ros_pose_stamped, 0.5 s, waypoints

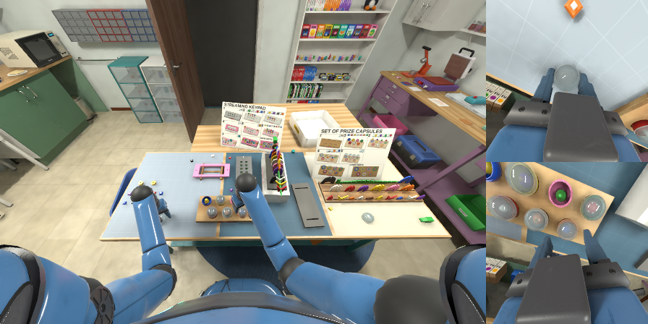R 454 1 927, 10 6 -99, 50 -86 0, 63. L 437 401 835, -1 0 -100, 46 -89 0, 48. Base. Head 0 49. Camera 109 0 1630, 66 0 -75, 0 -100 0
right_pose: {position: {x: 0.4536, y: 0.0011, z: 0.9274}, orientation: {x: -0.964, y: -0.260, z: -0.056, w: 0.014}}
right_gripper: {position: 0.0625}
left_pose: {position: {x: 0.4373, y: 0.4014, z: 0.8351}, orientation: {x: -0.971, y: -0.238, z: 0.003, w: 0.001}}
left_gripper: {position: 0.0484}
base: {forward: 0.0000, left: 0.0000, turn_left: 0.000}
head: {pan: -0.002, tilt: 0.849}

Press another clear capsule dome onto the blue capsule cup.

right_pose: {position: {x: 0.4536, y: 0.0010, z: 0.9275}, orientation: {x: -0.964, y: -0.260, z: -0.051, w: 0.013}}
left_pose: {position: {x: 0.4372, y: 0.4016, z: 0.8704}, orientation: {x: -0.971, y: -0.238, z: 0.002, w: 0.001}}
left_gripper: {position: 0.0442}
base: {forward: 0.0001, left: 0.0002, turn_left: 0.000}
head: {pan: -0.005, tilt: 0.849}
